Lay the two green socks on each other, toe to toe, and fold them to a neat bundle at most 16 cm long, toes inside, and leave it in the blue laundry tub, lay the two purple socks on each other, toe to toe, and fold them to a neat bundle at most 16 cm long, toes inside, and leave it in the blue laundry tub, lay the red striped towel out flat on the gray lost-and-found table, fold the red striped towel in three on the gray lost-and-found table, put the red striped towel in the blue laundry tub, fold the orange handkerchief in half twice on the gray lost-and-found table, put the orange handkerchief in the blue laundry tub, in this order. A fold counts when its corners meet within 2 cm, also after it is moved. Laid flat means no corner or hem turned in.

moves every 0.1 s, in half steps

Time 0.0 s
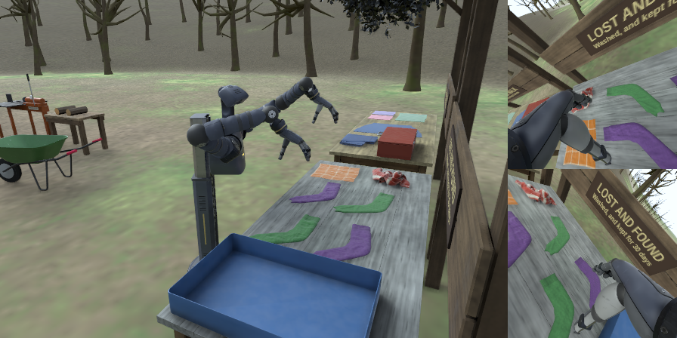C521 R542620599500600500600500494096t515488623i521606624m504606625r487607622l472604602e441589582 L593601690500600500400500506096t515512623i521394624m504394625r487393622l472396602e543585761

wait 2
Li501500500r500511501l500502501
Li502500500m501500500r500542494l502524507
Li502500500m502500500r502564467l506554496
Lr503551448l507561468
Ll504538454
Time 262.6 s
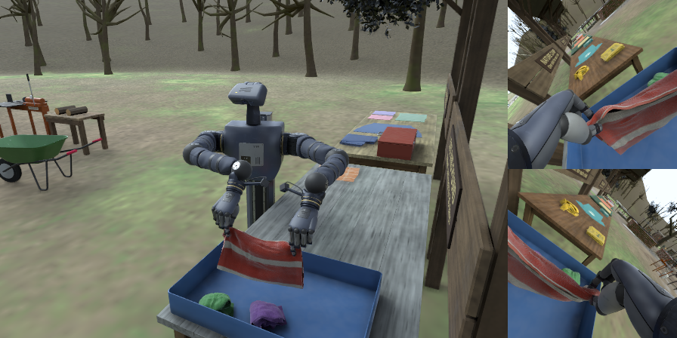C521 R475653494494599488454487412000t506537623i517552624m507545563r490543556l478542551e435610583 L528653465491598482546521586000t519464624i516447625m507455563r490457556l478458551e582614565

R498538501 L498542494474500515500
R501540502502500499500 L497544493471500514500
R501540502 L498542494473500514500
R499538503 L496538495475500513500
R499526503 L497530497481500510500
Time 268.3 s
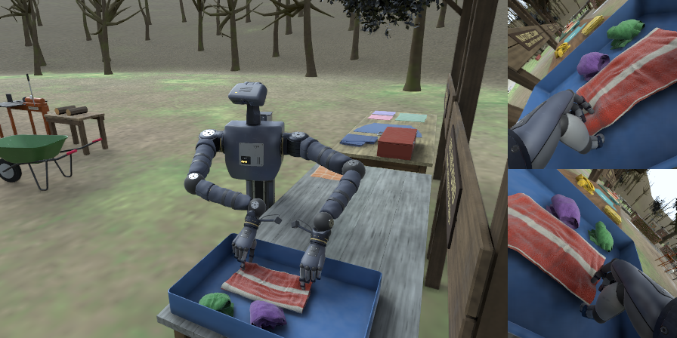C521 R488703521496600492454491412028t515516624i515576625m507543574r490541566l479539559e432645587 L542703492495600492547509588028t515483624i515424625m506457574r490460566l478461559e602630577

R501490502506500498500 L502490504504500498500i500501501
R502482504507500495500 L502482504507500497500
R502472504508500494500i500501500 L502472504509500496500
R502460504507500497500 L501458502507500495500i500500499
R500448504506500498500 L501446502505500496500i500499499
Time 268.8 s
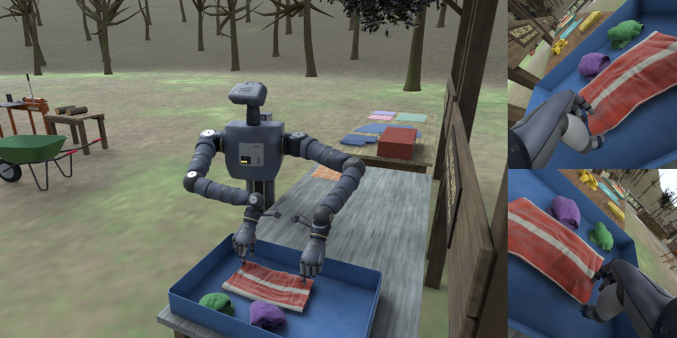C521 R489696522499600499453498412028t515517624i515576625m507543574r490541566l479539559e431642586 L543696493499600498547502588027t515483624i515424626m506457574r490460566l478461559e602626577

R501436502e494466492 L501438502504500498500
R500430500e496460491 L501430502
R500430500e498460490 L501428502
R500436500 L500436500e505472502
R501450502 L498452501
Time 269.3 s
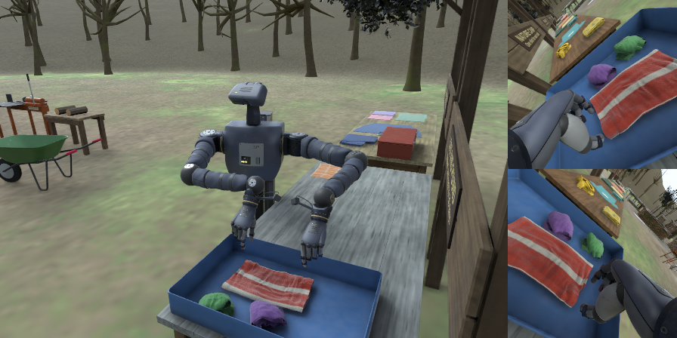C521 R489678522500600499453500412028t515517624i515577625m507543574r490541566l479539559e430632584 L543678494500600500547501588028t515483624i515423625m506457574r490460566l478461559e604619578

R501468502 L500468500
R500486500 L500486500
hold
hold
hold
R498500501
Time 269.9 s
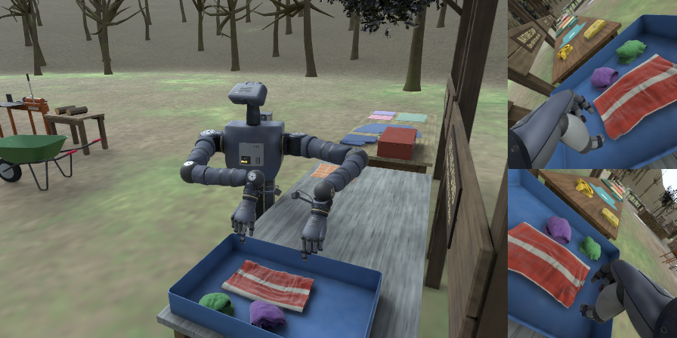C521 R489674522500600500453500412028t515517624i515577625m507543574r490541566l479539559e430630584 L543674494500600500547500588028t515483624i515423625m506457574r490460566l478461559e604617578

hold
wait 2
L499500503
hold
L500500500
hold
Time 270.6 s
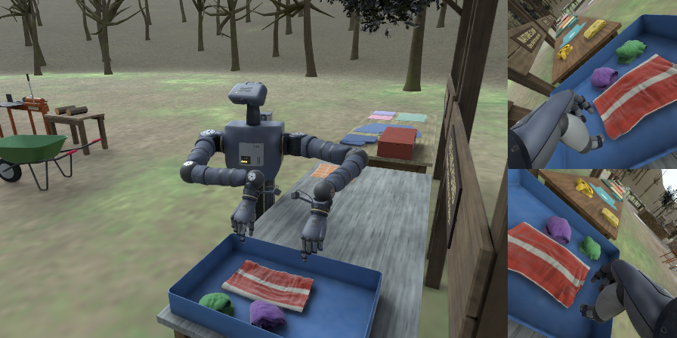C521 R489674523500600500453500412028t515517624i515577625m507543574r490541566l479539559e430630584 L543674494500600500547500588028t515483624i515423625m506457574r490460566l478461559e604617578

R499504498t499492500i500509500 L497504499t500509500i500491500
R500510496498500501500t499483500i500517500 L497510497498500501500t500517500i500483500
R499516492496500502500t500479500i500521500 L495516493496500502500t500521500i500480500
R497522488494500502500 L494522492496500502500i500486500
R497524488495500504500 L492524492494500502500
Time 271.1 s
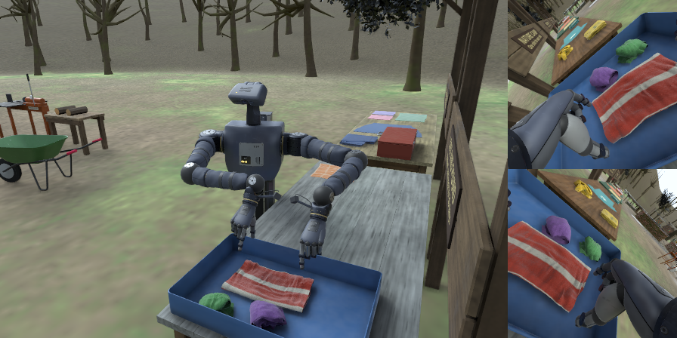C521 R489678520498600497453496412061t515495624i515599625m507543574r490541566l479539559e430632584 L542678492499600497547503588061t515505624i515401625m506457574r490460566l478461559e603619577

R497524488495500504500 L492524491494500502500
R498524490494500502500 L492524492495500504500
R495524489494500502500 L492524492495500504500
R496526491494500502500 L494526492494500502500
R498526496494500502500 L496526495493500503500
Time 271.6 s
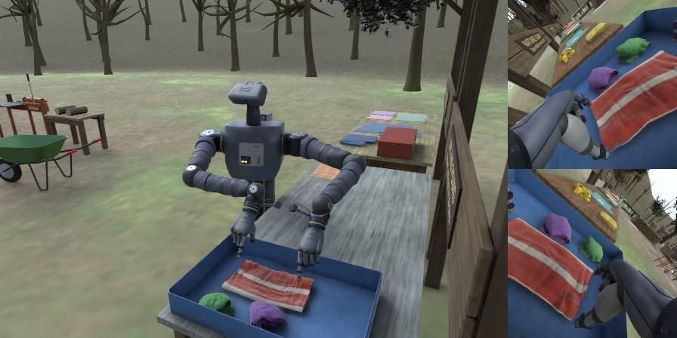C521 R488685517496600492453491412062t515494624i515599625m507543574r490541566l479539559e432635584 L540685490496600492547509588062t515506624i515401625m506457574r490460566l478461559e602623576

R503528501494500502500 L500526500493500503500
R503526503493500503500 L502528504493500503500
R502526504493500503500 L502528504493500503500
R502528504493500503500 L502528506495500504500
R502528504493500503500 L502528504495500504500e504508505
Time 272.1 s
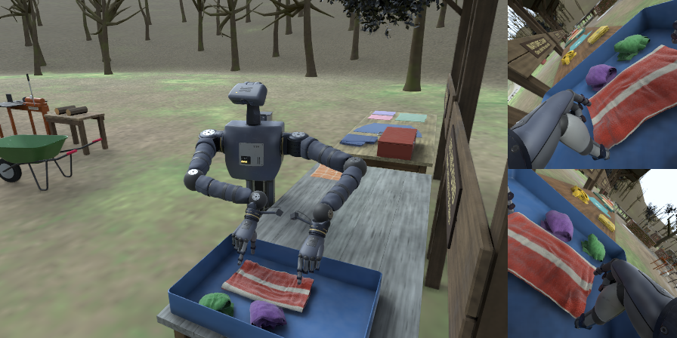C521 R488693518493599486454484413062t515494624i515599625m507543574r490541566l479539559e433640585 L540693490492599486546516587062t515506624i515401625m506457574r490460566l478461559e603627578

R501528502494500502500 L502528504493500503500
R501528502496500502500e507524506 L501526502494500502500
R501528502e506530508 L501528502
R501524502498500501500 L498526501
R498520501 L498520501
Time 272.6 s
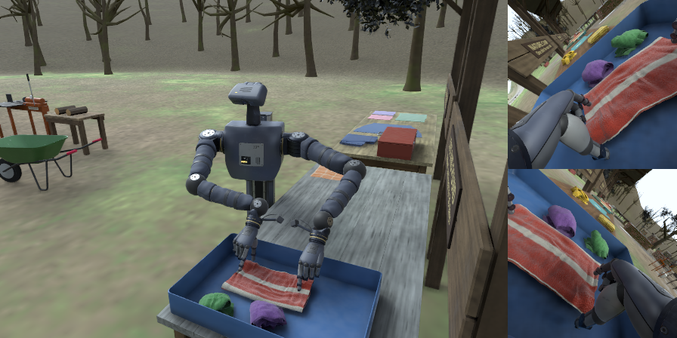C521 R489700518491598483454481413062t515494624i515599625m507543574r490541566l479539559e434646587 L540700491491598484546519587062t515506624i515401625m506457574r490460566l478461559e603630578

R497514497 L498512496
R495506493 L497504493
R493500490 L493500490
R492496486 L492496486
R491494484 L491494484
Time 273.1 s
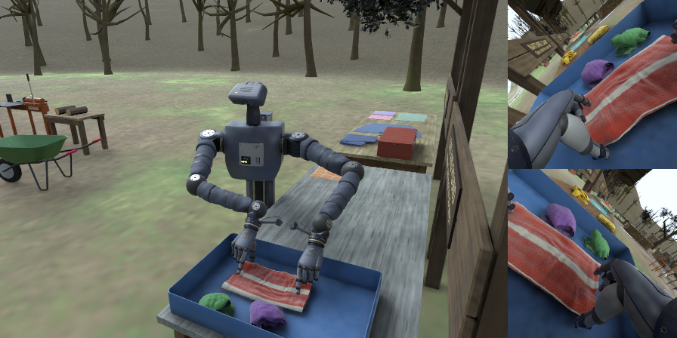C521 R487701516491598483454481413062t515494624i515599625m507543574r490541566l479539559e434646587 L539701488491598484546519587062t515506624i515401625m506457574r490460566l478461559e601631576

R492492486 L492492486
R493492488 L495492487
R493494488 L495494489
R496496491 L494496492
hold
